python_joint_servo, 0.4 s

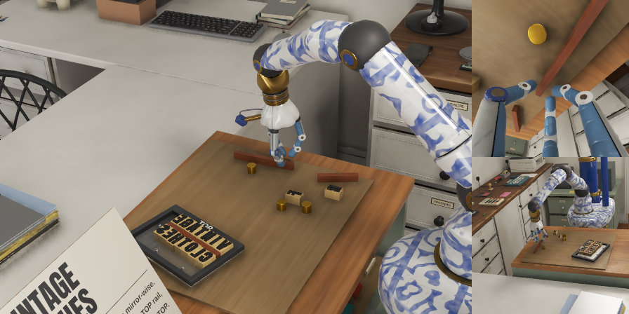R joints 4 45 -20 79 9 63 61, 560 -182 44, -11 -8 -99, 10 -99 7, 22, tips 0 -34 147, 10 5 147, -10 6 146. Torso joints 508. Base. Camera -111 1139 988, 44 -72 -54, -87 -50 -5
arm.servo_j([0.077, 0.782, -0.354, 1.371, 0.149, 1.103, 1.061])
arm.gripper.move(0.022)
arm.move_thumb(0.000, -0.034, 0.147)
arm.move_index(0.010, 0.005, 0.147)
arm.move_middle(-0.010, 0.006, 0.146)
torso.move(0.508)
base.move(0.000, 0.000, 0.000)

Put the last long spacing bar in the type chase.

arm.servo_j([0.066, 0.791, -0.349, 1.396, 0.153, 1.067, 1.071])
